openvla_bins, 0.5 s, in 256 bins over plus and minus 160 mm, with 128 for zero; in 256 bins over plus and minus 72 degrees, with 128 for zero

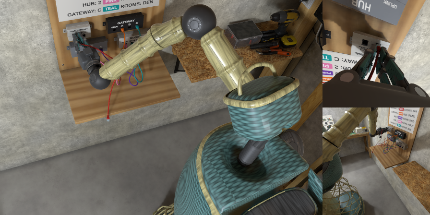R -362 -296 1484, -49 -78 39, -86 36 -35, 12. Base. Camera 2260, 12 -56 -82

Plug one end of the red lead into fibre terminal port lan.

129 125 126 128 128 128 0 128 128 128
